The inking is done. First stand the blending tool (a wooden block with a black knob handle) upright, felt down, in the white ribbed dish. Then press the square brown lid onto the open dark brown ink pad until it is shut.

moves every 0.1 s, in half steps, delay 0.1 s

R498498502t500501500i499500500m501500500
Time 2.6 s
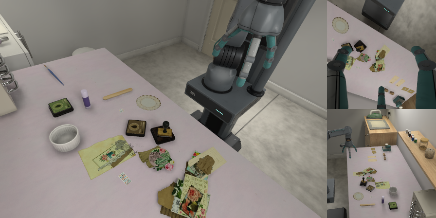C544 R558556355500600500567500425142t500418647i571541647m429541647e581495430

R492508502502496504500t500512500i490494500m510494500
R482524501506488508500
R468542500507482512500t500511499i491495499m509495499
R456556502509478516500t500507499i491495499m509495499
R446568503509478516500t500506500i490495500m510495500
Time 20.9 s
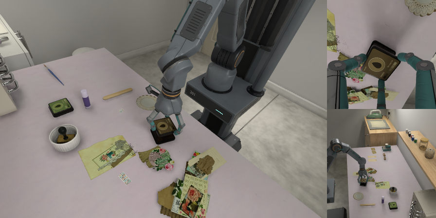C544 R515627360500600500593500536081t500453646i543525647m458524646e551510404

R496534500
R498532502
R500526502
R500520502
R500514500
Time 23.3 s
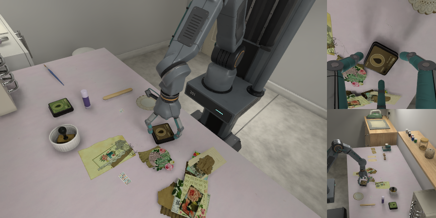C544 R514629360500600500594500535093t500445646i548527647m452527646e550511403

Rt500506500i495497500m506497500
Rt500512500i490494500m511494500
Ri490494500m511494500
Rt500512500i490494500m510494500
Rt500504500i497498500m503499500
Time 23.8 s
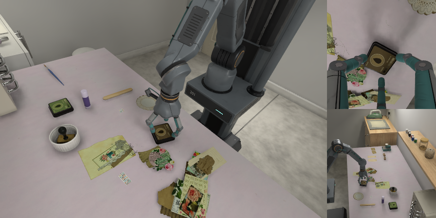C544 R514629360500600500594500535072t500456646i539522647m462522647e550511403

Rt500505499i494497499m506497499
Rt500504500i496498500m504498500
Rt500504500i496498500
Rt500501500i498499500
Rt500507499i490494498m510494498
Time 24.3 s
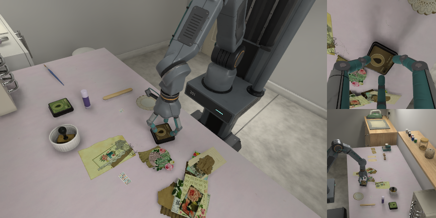C544 R514629360500600500594500535057t500464646i532518646m468519646e550511403

Rt500502500i497498500m503498500
Rt500508498i491495497m509494497
R500500500t500497501i503502501m496502501
Rt500497501i504502501
R500502500
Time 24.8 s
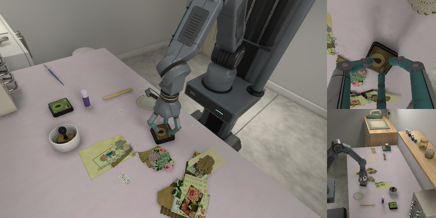C544 R514629360500600500594500535046t500468646i526515645m474515645e550511403

R500502502
R500502502
R500504502
R500508502
R500514500
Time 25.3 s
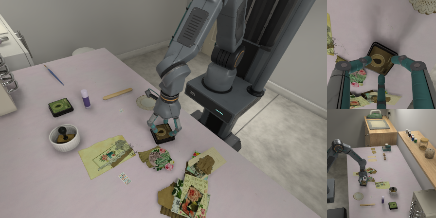C544 R514630360500600500594500535053t500465647i530517646m470517647e550511402

R500518500
R500522502
R500526502
R500532502
R500534502
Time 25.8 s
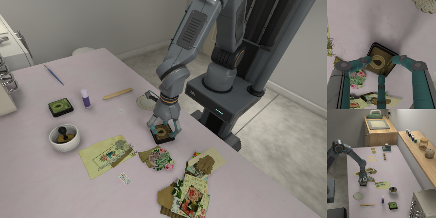C544 R514632360499600500594501535054t500465646i531517646m470517646e549512401

R500536502m500500501
Rt500506499i493496499m507496499
Rt500511497i486492497m514492497
R502534502t500514496i482490495m518489495
Rm516490496
Rt500509499i493495499m507495499
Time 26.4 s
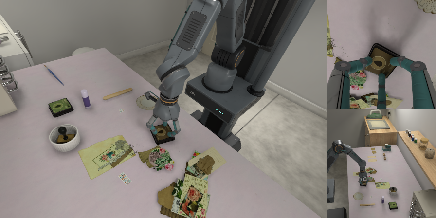C544 R513633359498600499594503535032t500471643i518511642m482511642e549513401

R510516507t500505501i500500501m500499501
R510496505t500498503i508504504m492504504
R508470504t500492504i515508505m485509505
R506444502t500490504i516509505m484509505
R502414502t500492502m488507503
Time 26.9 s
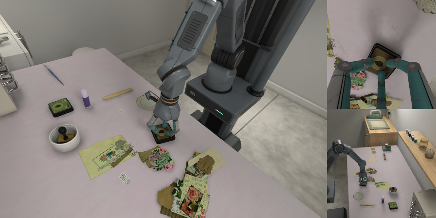C544 R514632360498600500594502535035t500471644i521512644m480512644e550512402

R500398502
R500394500t500490500i510506500m490506500
R500398502t500488500i511506500m489506500
R500408502
R500422502
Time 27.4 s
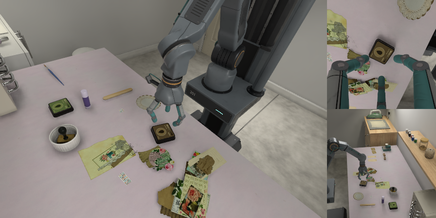C544 R515613360500600500594501535070t500457647i537521647m463521647e556505410

R500438500
R500454500
R500470500
R500484502
hold
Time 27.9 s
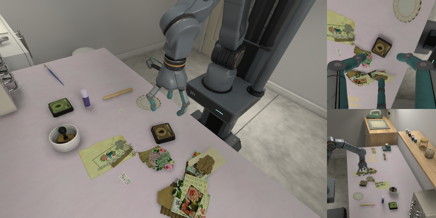C544 R515599360500600500594500535080t500452646i542524647m459524647e560502414

R498496500
hold
hold
hold
hold
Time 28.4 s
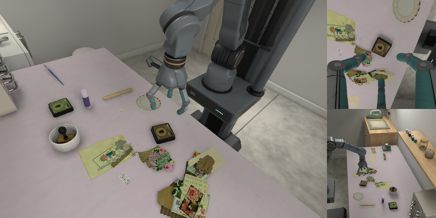C544 R514599360500600500594500535080t500452646i542524647m459524647e560502414

hold
hold
hold
hold
hold
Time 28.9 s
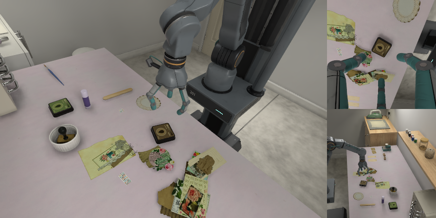C544 R514599360500600500594500535080t500452646i542524647m459524647e560502414

hold
hold
hold
hold
hold
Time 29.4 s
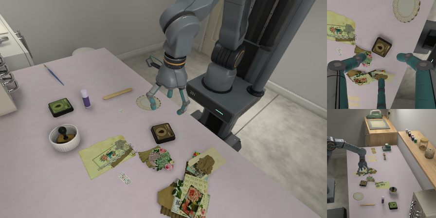C544 R514599360500600500594500535080t500452646i542524647m459524647e560502414

done
